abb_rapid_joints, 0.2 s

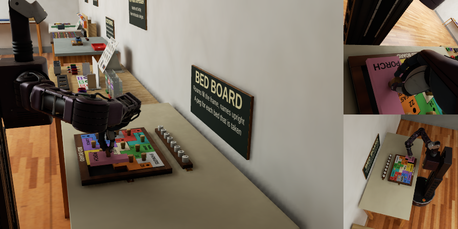R joints 90 65 -102 127 118 -68 -75, 301 -152 105, 0 -1 -100, -60 80 -1, 11, tips 13 29 105, 19 52 105, 3 53 104, -9 34 55, -18 33 49. Torso joints 626. Base. Camera 140 -1391 641, 29 90 -32, 95 -30 0
MoveAbsJ [90.4,65.5,-102.3,127.1,118.3,-67.9,-74.7], vmax, fine, tool0;
g_MoveTo 11.1;
Set_thumb [13.1,29.1,105.2];
Set_index [19.4,52.3,104.5];
Set_middle [3.2,53.2,103.9];
Set_ring [-8.8,33.6,54.9];
Set_little [-17.6,32.9,49.5];
Set_torso [625.5];
Set_base [0.0,0.0,0.0];

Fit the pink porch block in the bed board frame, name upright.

MoveAbsJ [87.4,63.9,-103.4,127.1,115.9,-66.5,-76.3], vmax, fine, tool0;
g_MoveTo 0.0;
Set_thumb [14.3,48.1,98.7];
Set_index [18.1,43.3,101.5];
Set_middle [3.7,44.5,100.1];
Set_ring [-9.0,33.7,54.9];
Set_little [-17.7,32.9,48.7];
Set_base [0.1,0.3,0.0];
